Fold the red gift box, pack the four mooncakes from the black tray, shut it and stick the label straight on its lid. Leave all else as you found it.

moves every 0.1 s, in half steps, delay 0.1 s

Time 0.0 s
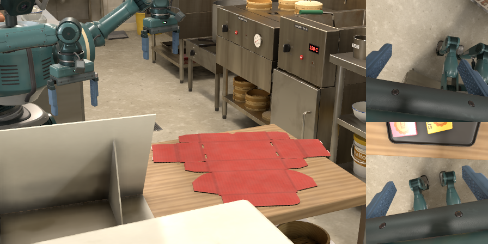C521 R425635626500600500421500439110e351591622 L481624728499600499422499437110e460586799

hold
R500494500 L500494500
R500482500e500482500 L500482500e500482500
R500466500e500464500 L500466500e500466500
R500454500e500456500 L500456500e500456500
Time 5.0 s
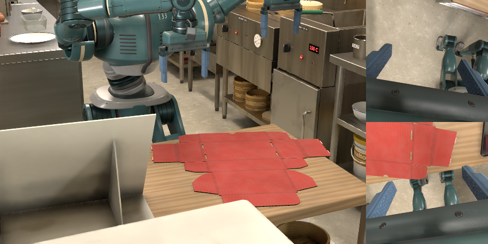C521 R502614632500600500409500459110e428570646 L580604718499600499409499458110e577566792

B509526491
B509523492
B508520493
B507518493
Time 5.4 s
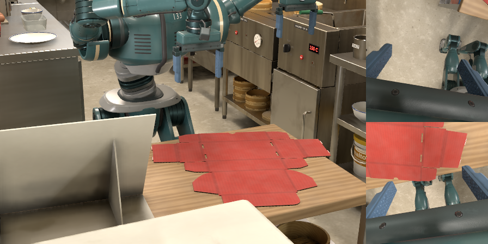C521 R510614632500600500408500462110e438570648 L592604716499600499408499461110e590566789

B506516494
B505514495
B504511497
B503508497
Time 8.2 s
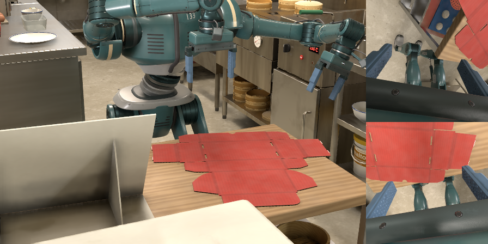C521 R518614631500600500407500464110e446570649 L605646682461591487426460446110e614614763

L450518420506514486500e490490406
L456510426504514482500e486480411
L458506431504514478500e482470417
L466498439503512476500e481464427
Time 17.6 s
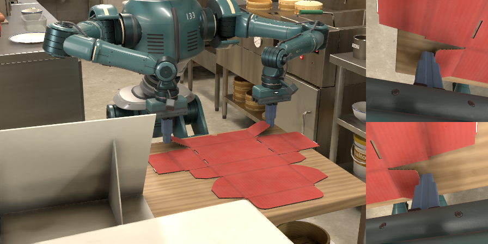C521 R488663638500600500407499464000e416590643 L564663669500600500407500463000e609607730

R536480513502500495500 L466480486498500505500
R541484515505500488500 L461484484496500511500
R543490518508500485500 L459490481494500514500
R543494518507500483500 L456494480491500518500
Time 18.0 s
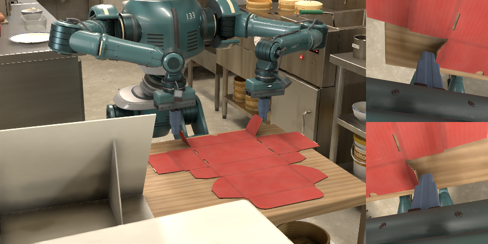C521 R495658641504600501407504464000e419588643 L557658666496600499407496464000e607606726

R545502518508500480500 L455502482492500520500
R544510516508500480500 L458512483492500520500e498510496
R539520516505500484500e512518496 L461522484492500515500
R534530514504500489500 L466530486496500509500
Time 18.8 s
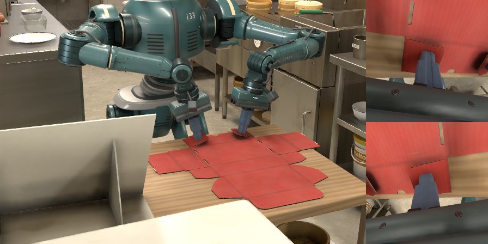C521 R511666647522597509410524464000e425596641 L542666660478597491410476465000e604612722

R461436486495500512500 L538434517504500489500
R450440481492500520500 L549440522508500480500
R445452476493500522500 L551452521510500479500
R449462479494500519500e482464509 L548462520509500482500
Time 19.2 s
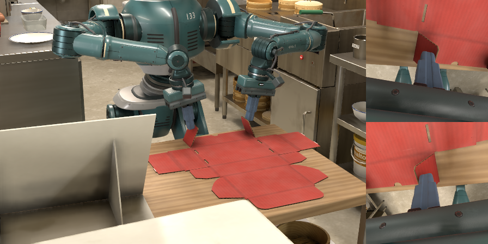C521 R503654644515599505408516464000e421590643 L549654663485599494408484464000e606605725

R470480489 L530478511
hold
hold
R502500499
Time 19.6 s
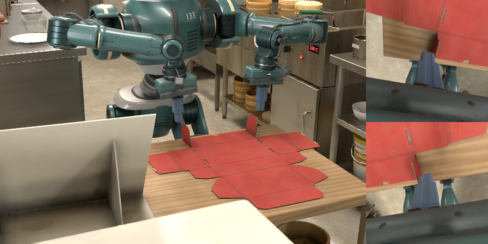C521 R496649642507600503407508464000e418585644 L556649665493600497407492464000e607602726

hold
hold
R502504456497500504500 L529504469501500497500
R504506415496500506500 L559506436502500495500
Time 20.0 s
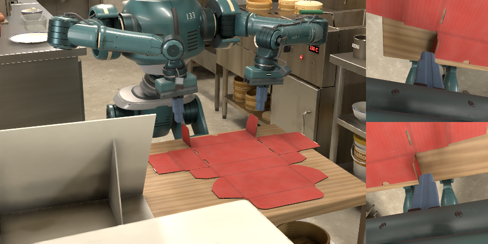C521 R496649641507600503407507464000e418585644 L557649664493600497407493464000e607602726

R505508399498500505500 L568508423504500494500
R504510402498500505500 L567508425501500493500
R503510404496500506500 L567510428501500493500e476494463
R506516405 L564514427501500493500e471496456
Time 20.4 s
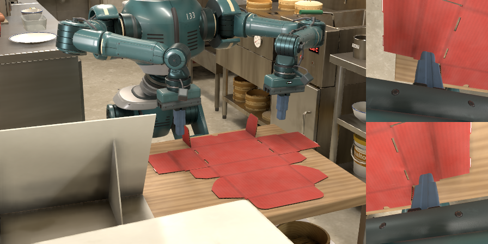C521 R497651619502600501407502464000e424588642 L571651648498600500407498463000e603602719

R509526403497500504500 L561524422e464502451
R511538411 L554536425
R514552430 L542552441
R512566453 L524564459
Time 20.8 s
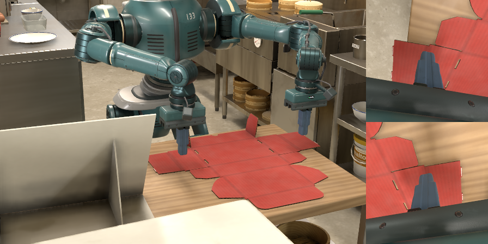C521 R499657599499600501407500464000e437593642 L584657632500600501407500463000e595603708

R509560478 L509558478
R507544496 L498544492
R514522506 L488522495
R517506507499500498500 L483508493
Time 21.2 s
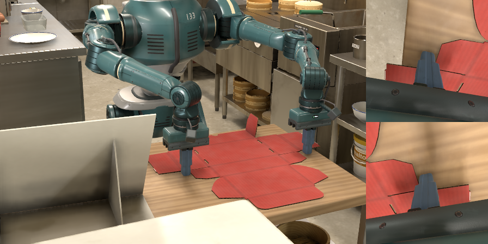C521 R501669595499600500407499464000e444601642 L585669628500600501407500463000e590608704

R514496506 L487494493
R508488503 L492484497
R509476504 L489474496
R512468505 L487470496
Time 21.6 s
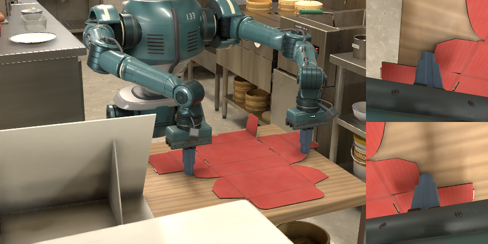C521 R503667595499600500407499464000e445601642 L583667627501600501407501463000e589608703

R514470506 L483470493
R518472509 L480470492
R521472510 L480474492
R517478507 L484480495
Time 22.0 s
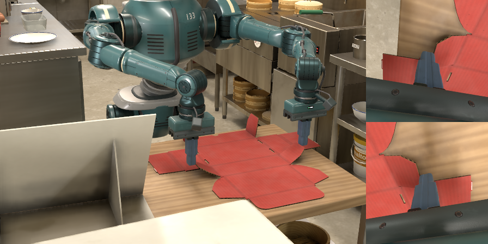C521 R505660596499600499407499464000e446598642 L581660626501600500407501463000e588605702

R496494497 L505496502e505492506
R474514489 L528514511
R470538489 L531538513
R481554494 L517554507
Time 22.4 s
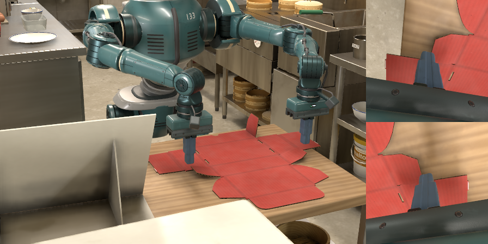C521 R502661595500600500407500464000e445597642 L584661627500600500407500463000e589604703

R497542499e504514500 L504540500
R508516503 L494516496
R514494506 L485496497
R514484506 L484484495
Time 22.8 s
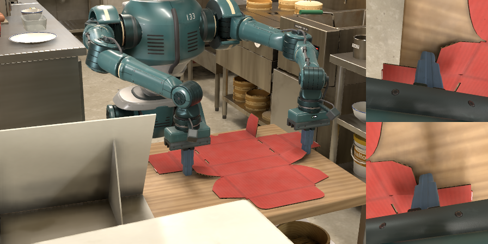C521 R502668595500600500407500464000e444601642 L584668627500600500407500463000e590609703

R517476507 L483476493
R520470508 L480472492
R525470510 L475470490
R530476511 L471474488
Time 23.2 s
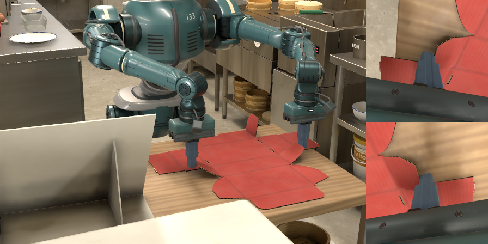C521 R505662597500600500407500464000e446598643 L581662626501600500407501463000e588607702

R537480515502500495500 L466480486498502505500
R542484517504500489500 L460484482495502512500e491490491
R545494518506500486500 L454492481494500514500
R547496517509500482500 L454494481493500517500
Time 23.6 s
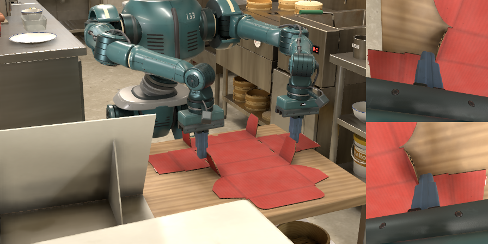C521 R513657599505600501407505464000e450596643 L573658623495600498407495464000e586604700

R548502518508500480500 L455502482492500520500
R545510518507500478500 L457512482490500521500
R539522516507500483500 L461522484493500517500
R533530512504500489500 L466528486496500511500
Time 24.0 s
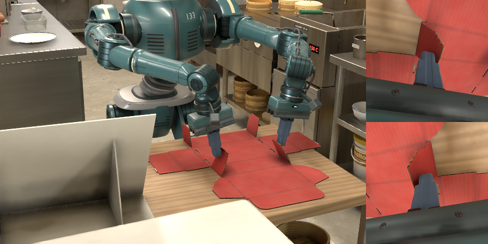C521 R522659603519598507409520465000e452599644 L563659619481598492409479465000e585607699

R528540511502500495500 L474540489
R517538507 L483540493
R498498501 L501500502
R480454492499500503500 L520452508
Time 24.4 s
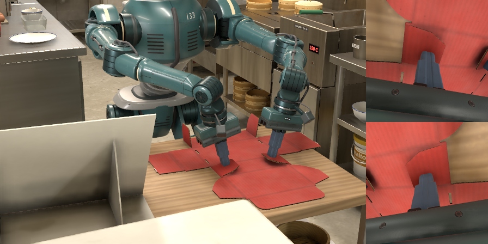C521 R527666605523597509410524465000e455604645 L558666618478597492409476465000e582611697

R461434484495500512500 L539434514504500489500
R450440481492500520500 L548440520508500480500e510452502
R446452478492500520500 L554450522510500479500
R450462481493500517500 L551462521507500483500
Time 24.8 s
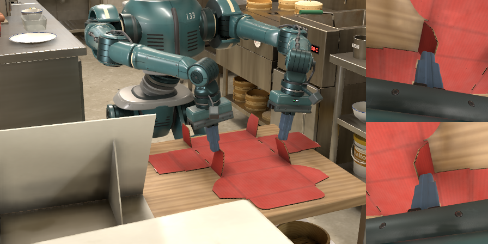C521 R519653602513599505408514464000e451597644 L567653621487599495408486464000e585604699

R469478487496500511500 L531478513
L509494504501500497500
hold
hold
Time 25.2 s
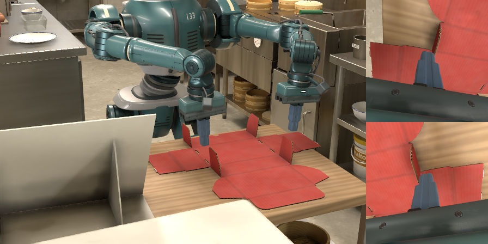C521 R513649600507600502407507464000e449593644 L573649623493600497407493464000e586600700

L500500500
R498498505498500501510 L497500504499500498510
R493494522489500496509 L489498522494498496500
R486488539481502494500 L481494541488498495500
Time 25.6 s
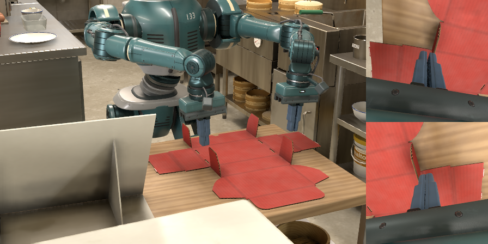C521 R513649600506600502407507464000e449593644 L572649623494600497407493464003e587600700

R483484551478502493500 L476490550484500495500
R484484553478500491509 L474492551483500493508
R480486562472500489500e429462507 L470492560480498492500e546494560
R475484574468500489500 L462490571478498491500
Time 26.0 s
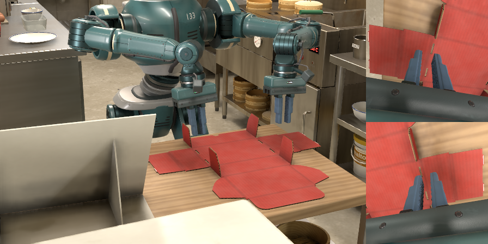C521 R509646611513598482407506464017e433586642 L567647635500599483407494464018e598601712

R470486587465498489509 L457492583474498489507
R466496596462492488500 L454500591472498485500
R461502600460490487508 L450508595472500481506
R459504604458488488500 L448514596473500478500
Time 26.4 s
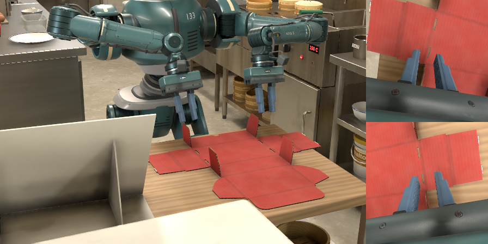C521 R503643628521589459408503460026e419579645 L559646651508593465407495463025e607600726

R469504581469490491500 L458524573478500482500e502508504
R490500537487496496500 L478540536488500490500
R499502507 L491552509496500497495
L497558499
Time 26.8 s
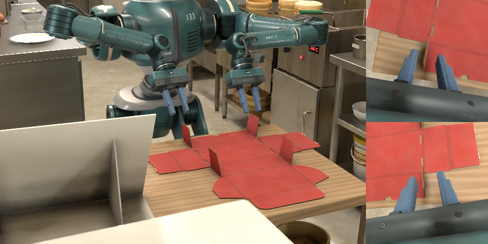C521 R497644644530575441411500454033e416578646 L551652666520584449407500464030e608603728

L498546496502500499494
L496522497
L495504498500500500480
hold
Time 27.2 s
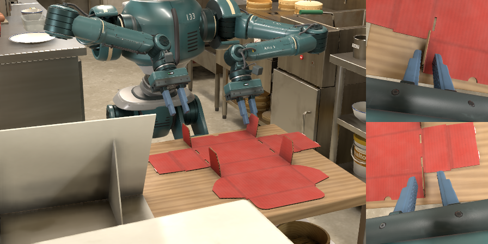C521 R497644644530576442411500454033e417578646 L550660666520584449407500464016e607608727

hold
hold
hold
hold
L498496496514498506500
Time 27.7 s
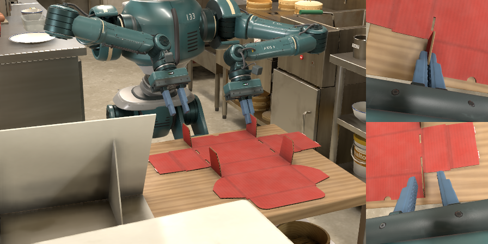C521 R497644644530576442411500454033e417578646 L550660666520584449407500464002e607608727

L497492495529496512500
L495490494535496516500
L495490496535496516500e490482480
L495490496535496516500e489482479
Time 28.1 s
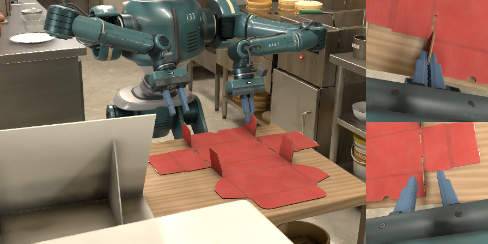C521 R497644644530576442411500454033e417578646 L549658665513594468408500461002e606606724

L496494493536494518500
L496494493536494518500
L498494492536496518500
L498498492535496516500
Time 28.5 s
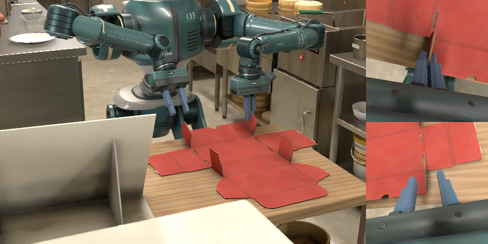C521 R497644644530576442411500454033e417578646 L548656663502600494409499458002e603604719

L498500492536496518500
L499500494536496518500
L499498494533494517500
L500500496521496510500
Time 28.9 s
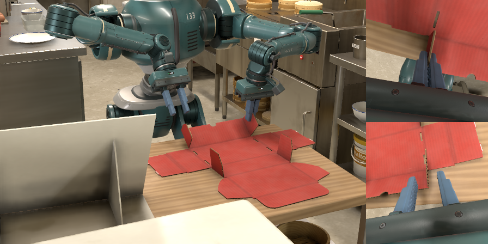C521 R497644644530576442411500454033e417578646 L548656661489597520411500455002e599605713

hold
hold
R505512484496500497500
R513524469494502496496
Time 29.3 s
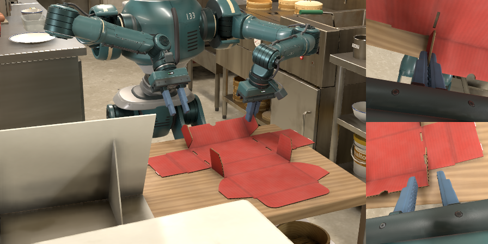C521 R497644644530576442411500454033e417578646 L548655661487596525411500454002e597606711

R517530467495502498500
R517532471497500499496
R517534471
R516532474500500500495
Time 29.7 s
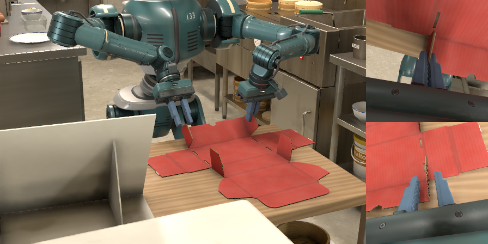C521 R501650638531573439411500455025e419583644 L548656661487596525411500454002e597606711

R511518486
R506506499
R503500501
hold
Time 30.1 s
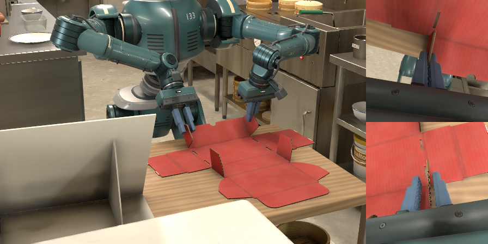C521 R503655634531573439411499455020e421586643 L548656661487596525411500454002e597606711

R500500500502500499480
hold
hold
hold
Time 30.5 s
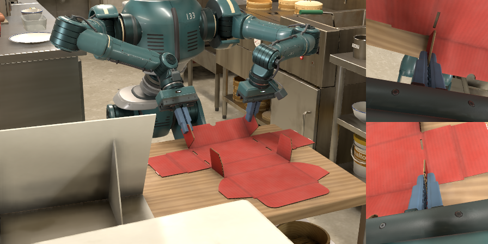C521 R503655634531573439411500455003e421586643 L548656661486596525411499454002e597606711

L501502502502500499514
hold
hold
R500500500500500500500
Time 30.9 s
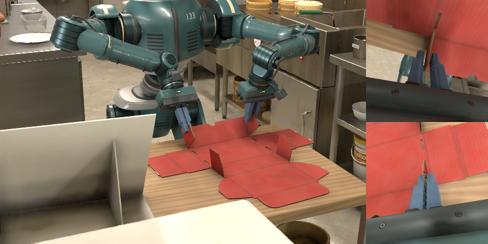C521 R503654634531573439411500455002e421586643 L548656661487596525411500454016e597606711

R500502500503500501500 L501494497501500502505
R504504494513500509500 L505472493
R507504487528500515500e505476504 L511450486499500498504
R508504485533500517500 L516448474495500496500
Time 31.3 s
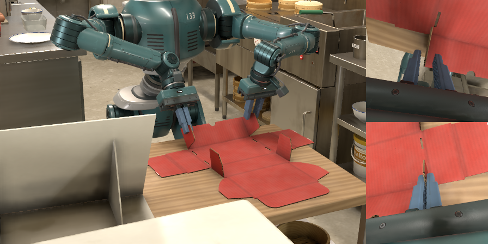C521 R504655633528578444411500455002e421585643 L549652660486596526411500454025e597605711

R506506486531500518500 L523458461490500494500
R506508486531500516500 L533476441479502490500
R507508487531500516500 L541490425473502487505e491480491
R507508487531500516500 L543498417472500485500e485482488
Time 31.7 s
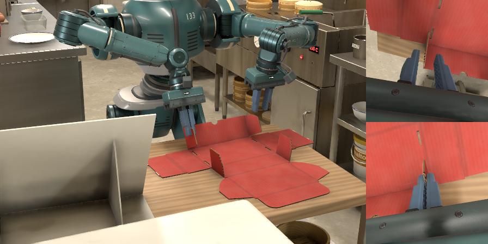C521 R505656630518592465411500455002e424582644 L555644649492599515411500455029e595600708

R507510487531502516500 L542504416475500486503e479488481
R505510488531502516500e534516496 L544506415
R507512487528500515500 L545506417497502499503
R505512488527500513500 L539512426
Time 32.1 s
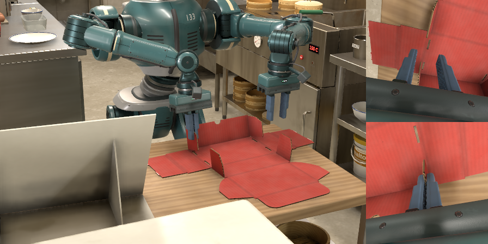C521 R507657627506599487411500455002e430585643 L564644631499600502411500455036e590597704

R503510492524500512500 L531514437500500500500
R503508492519500511500 L526510446
R503506496512500505500 L517506467500500500500
hold
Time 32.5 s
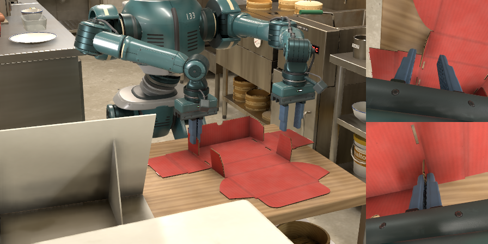C521 R507659625498600504411500455002e437589642 L570647618498600503411500455036e576597693

hold
hold
L497528499500498500494
L496552502500496500490
